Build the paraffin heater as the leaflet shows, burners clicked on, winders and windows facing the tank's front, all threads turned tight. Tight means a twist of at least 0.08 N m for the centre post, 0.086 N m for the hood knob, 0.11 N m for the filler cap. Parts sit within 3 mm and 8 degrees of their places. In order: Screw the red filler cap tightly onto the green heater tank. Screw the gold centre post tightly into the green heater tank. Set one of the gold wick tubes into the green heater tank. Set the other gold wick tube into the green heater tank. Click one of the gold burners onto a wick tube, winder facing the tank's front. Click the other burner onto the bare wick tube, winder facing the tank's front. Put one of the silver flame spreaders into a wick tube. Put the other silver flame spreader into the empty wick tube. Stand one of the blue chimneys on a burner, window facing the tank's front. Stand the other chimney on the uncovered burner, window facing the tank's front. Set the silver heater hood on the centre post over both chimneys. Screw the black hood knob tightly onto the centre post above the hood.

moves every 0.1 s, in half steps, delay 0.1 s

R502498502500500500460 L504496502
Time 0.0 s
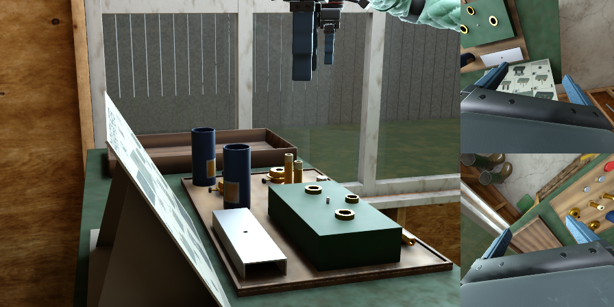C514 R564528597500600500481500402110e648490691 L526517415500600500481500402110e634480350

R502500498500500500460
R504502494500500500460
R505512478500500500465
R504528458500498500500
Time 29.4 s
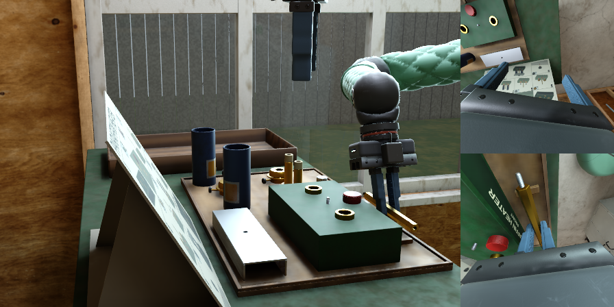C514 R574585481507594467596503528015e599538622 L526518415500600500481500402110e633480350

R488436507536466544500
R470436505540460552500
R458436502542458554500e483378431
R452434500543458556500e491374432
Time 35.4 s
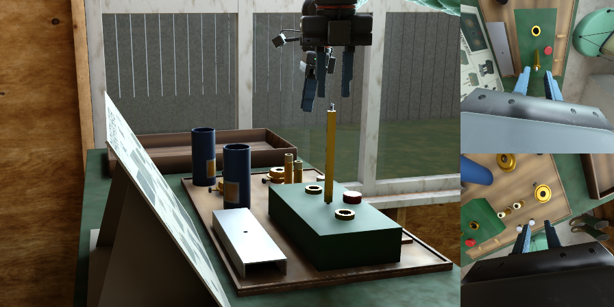C514 R544551554490599500501500600029e621471657 L546533477501600500600499499029e615464371

R497496526500500490500
R501496512500500496500
hold
hold
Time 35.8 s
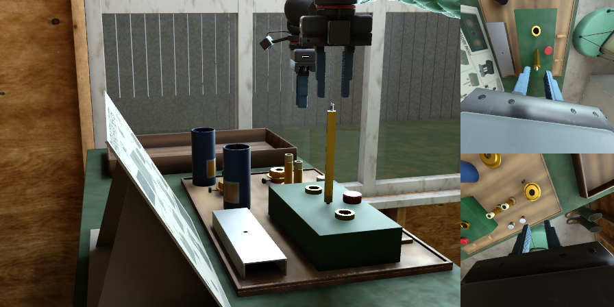C514 R543550561500600500501500600029e622473659 L546533477501600500600499499029e615464371

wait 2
R502498502
R502498500 L504494502
R502498500 L506494504
hold
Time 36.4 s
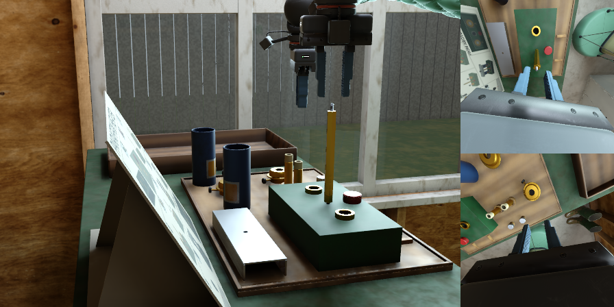C514 R543551561500600500501500600029e621473659 L546533477501600500600499499029e615464371

hold
hold
L502500500
L502508500500500502500
L502524500
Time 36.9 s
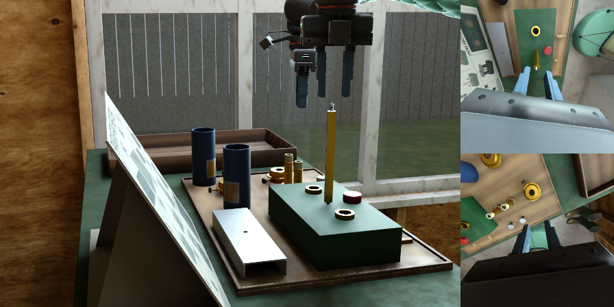C514 R543551561500600500501500600029e621473659 L546533477500600500600500499029e615464371

L502536502498502502500
L502542502
L502538502e484512509
L504524502
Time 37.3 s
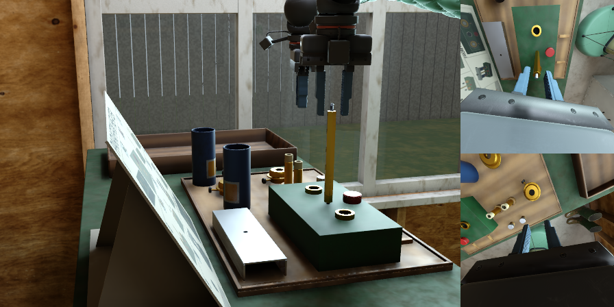C514 R543551561500600500501500600029e621473659 L546542477500600499600500498029e613467371

L504512502
hold
hold
L502496500500500500477
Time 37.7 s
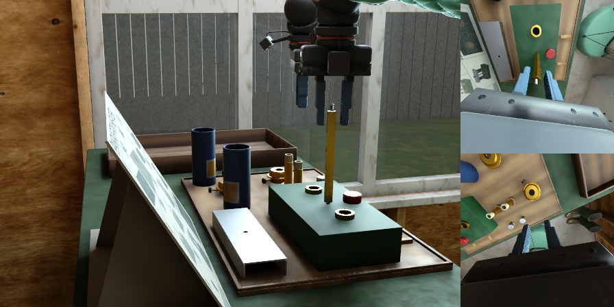C514 R543551561500600500501500600029e621473659 L546545477499600499600501498029e613468371

hold
hold
hold
hold
hold
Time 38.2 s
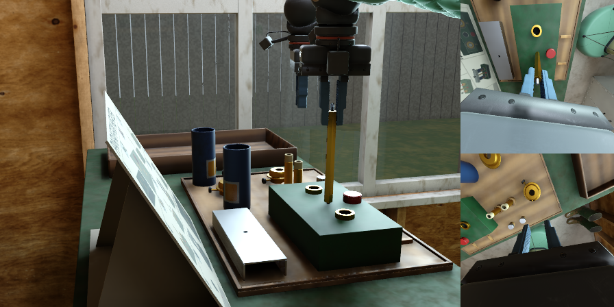C514 R543551561500600500501500600029e621473659 L545545477500600500600500498013e613468371

hold
hold
L504498502500544500500
L504498502500590500500e486520505
L504498502500608500500e488518503
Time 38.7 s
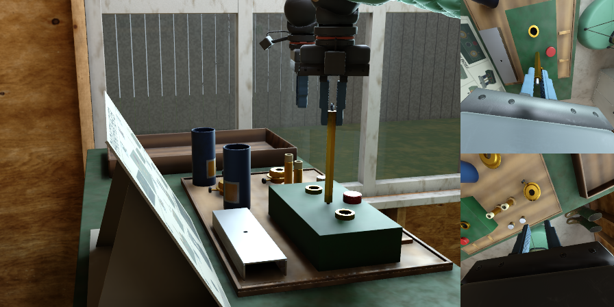C514 R543551561500600500501500600029e621473659 L545545477500600500597500476013e612469371

L504498502500610500500
L504498502500608500500e488520503
L504498502502608500500
L504498504502608500500e488516505
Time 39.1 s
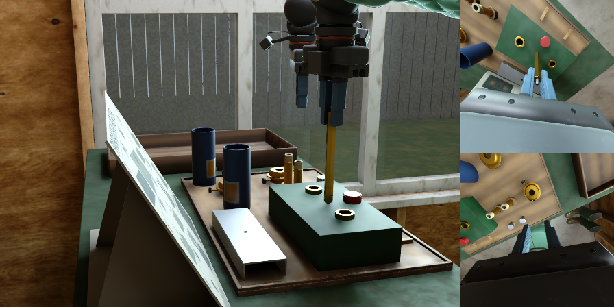C514 R543551561500600500501500600029e621473659 L545545477500600500548500412013e612473370

L506498502500608500500
L506498502500610500500e486518507
L504498502500610498500
L504498502500606498500e486516507
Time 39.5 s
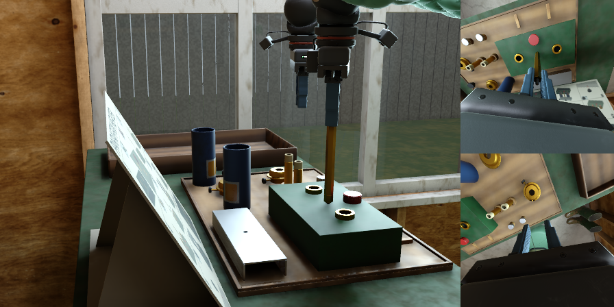C514 R543551561500600500501500600029e621473659 L545545477499600500468500405013e611476369

L506498502500606500500
L506498502500608498500e486516509
L504498502500608498500
L506498502500608498500e486514509
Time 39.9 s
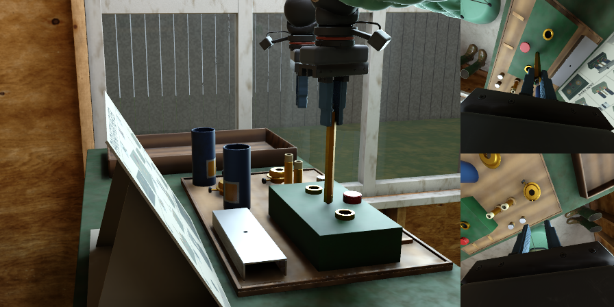C514 R543551561500600500501500600029e621473659 L545545477500600500409500458013e611479368

L506498502500610498500
L506498502500608498500e485512511
L504498502500608498500
L504498502500610500500e485514511
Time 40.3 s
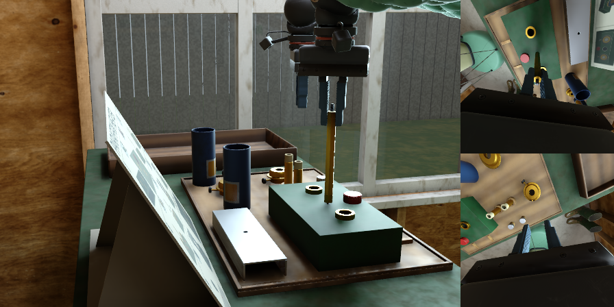C514 R543551561500600500501500600029e621473659 L546545477500600500404500528013e610481368

L504498502500608500500
L504498502500610500500e488510509
L504498502500608500500
L504498502498606500500
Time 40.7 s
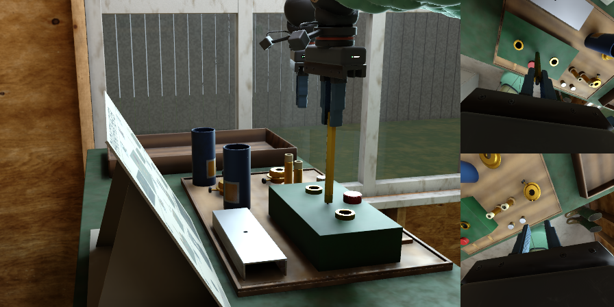C514 R543551561500600500501500600029e621473659 L546545477500600500466500594013e610483368

L504498502500608500500e488512509
L504498502500608500500
L504498502500604500500e488512509
L504498502500588500500
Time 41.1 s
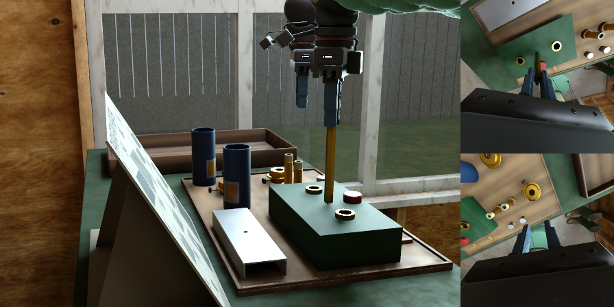C514 R543551561500600500501500600029e621473659 L546545477500600500545500589013e609486368

L504498502500564500511
L504498502500536500500
hold
hold
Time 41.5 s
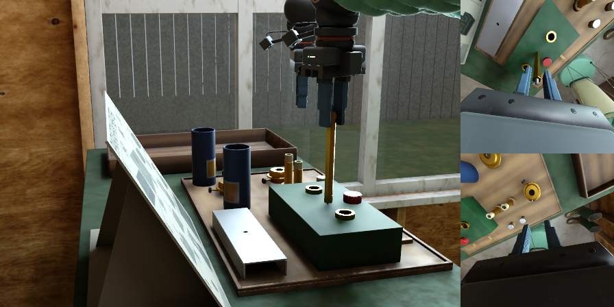C514 R543551561500600500501500600029e621473659 L546545477500600499577500564024e609487367

L502496502500492500500
L502496500500454500500e492496510
L502496500500412500500
L502496502500392500500e491490512
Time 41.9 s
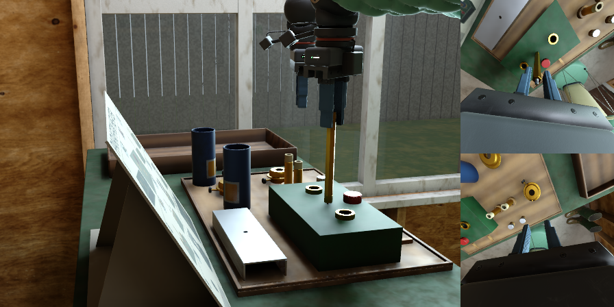C514 R543551561500600500501500600029e621473659 L546545477500600500559500581024e609487367

L504498502500392500500
L504496502498392500500e489492514
L504496502498390500500
L502496502500390500500e491490512
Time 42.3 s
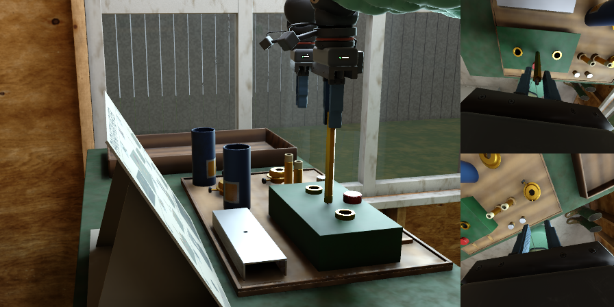C514 R543551561500600500501500600029e621473659 L546545477501600499481501598024e609485368

L502496502500390500500
L504494502500392502500e494492510
L504498502500392500500
L502496502500390500500e491490512
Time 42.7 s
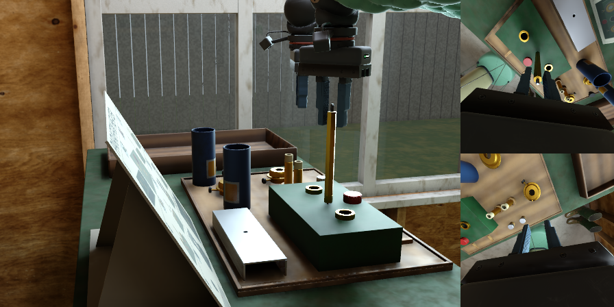C514 R543551561500600500501500600029e621473659 L546545477500600500414500552024e610482368

L502496502500390500500
L504496502500392500500e491492512
L502498500500392500500
L502496502500392500500e491488514
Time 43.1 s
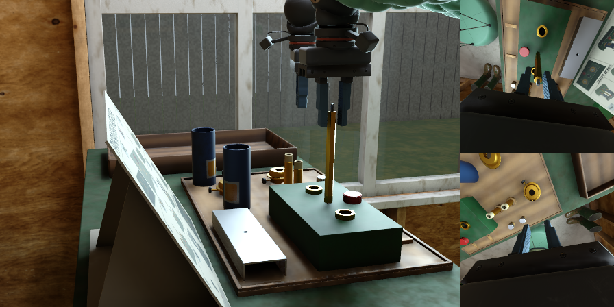C514 R543551561500600500501500600029e621473659 L546545477500600501404501471024e611480368

L504496502500390500500
L504494502500392500500e491488514
L502496500500392500500
L502496502500392500500e491488514
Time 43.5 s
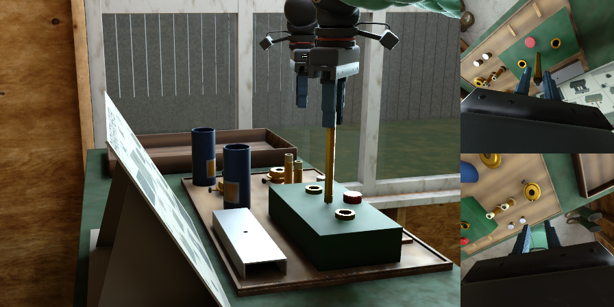C514 R543551561500600500501500600029e621473659 L546545477500600501457501410024e611477369

L502496502500390500500
L502496500500392500500e491488514
L502496500500392500500
L504496502500392500500e491488514
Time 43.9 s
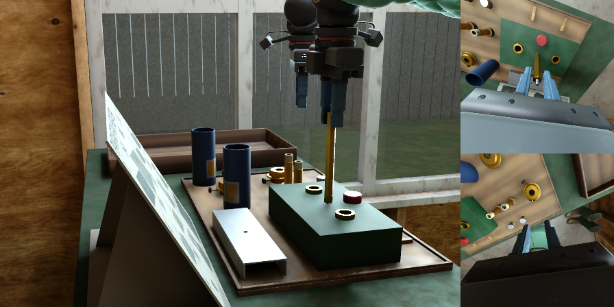C514 R543551561500600500501500600029e621473659 L546545477499600500538501408024e612474369

L504496502500394500500
L502496502500412500500e491488514
L502496502500432500500
L502496502500462500500
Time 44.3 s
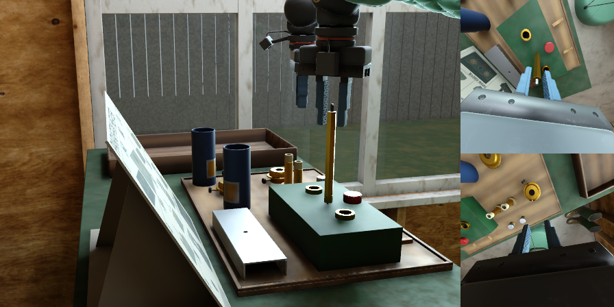C514 R543551561500600500501500600029e621473659 L546545477500600500590500456024e612471370

hold
hold
L504496500500502500482
hold
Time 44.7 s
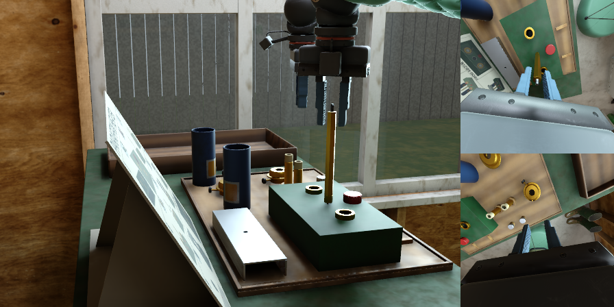C514 R543551561500600500501500600029e621473659 L546545477500600500594500466024e612470370

hold
hold
hold
hold
L502498502500546502500e488506509
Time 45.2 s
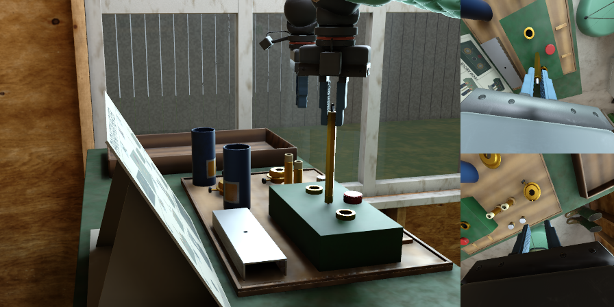C514 R543551561500600500501500600029e621473659 L546545477500600500594500465013e612470370

L502498502500592502500
L502498502500606502500e486520505
L502500502500608502500
L502500502500608502500e488518505
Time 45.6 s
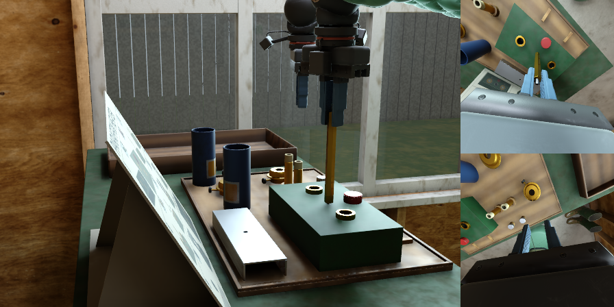C514 R543551561500600500501500600029e621473659 L546545477500600500554500416013e612473370

L502500502500610502500
L502500504502608502500e488518505
L502500504502608500500
L504500504502608500500e488516505
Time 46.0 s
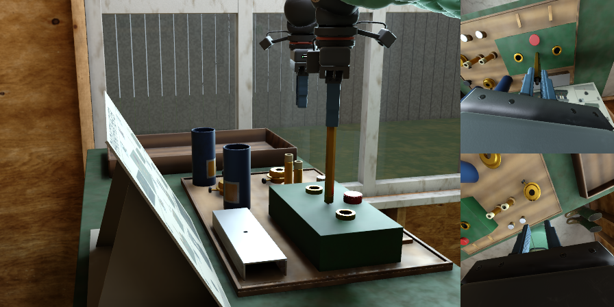C514 R543550561500600500501500600029e621473659 L546545477500600500473500404013e611476369

L504500502502608500500
L504500502502610500500e488518507
L504500502502610500500
L504500504502608500500e488516507
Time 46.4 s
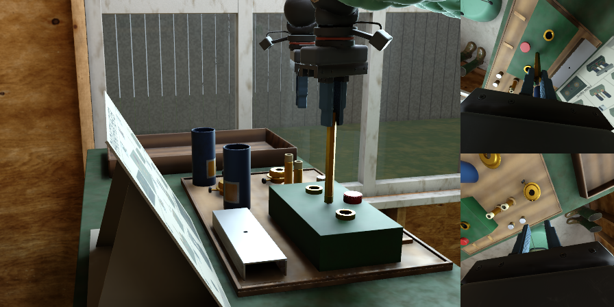C514 R543551561500600500501500600029e621473659 L546545477500600500411500455013e611478369

L504500504502610500500
L504500504502612500500e488516507
L504500502500610498500
L504500502500608498500e488518505
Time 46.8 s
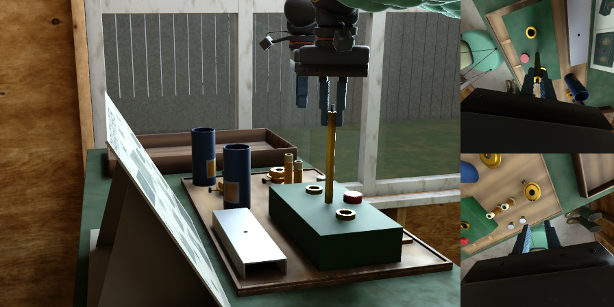C514 R543551561500600500501500600029e621473659 L546545477500600500407500536013e610481368

L504500502500610498500e488514507
L504500502500610498500
L504500502500608498500e488514507
L504500502500608498500
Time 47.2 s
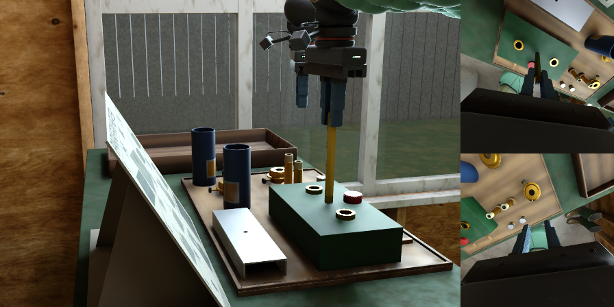C514 R543551561500600500501500600029e621473659 L546545477500600500463500593013e610484368

L504500502500610500500e490510508
L504500502500610500500
L504500502500608500500e490512508
L504500502500588500500
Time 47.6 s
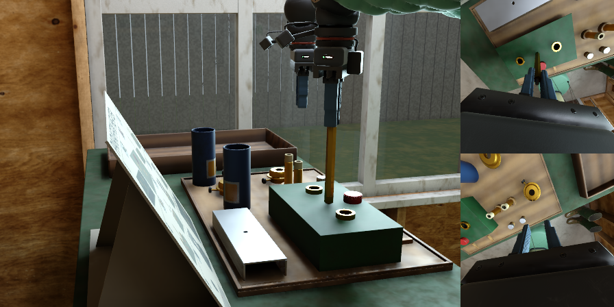C514 R543551561500600500501500600029e621473659 L546545477500600500544500590013e609486368

L504500502498568500511
L504500502500536500500
L504500502500512500500
hold
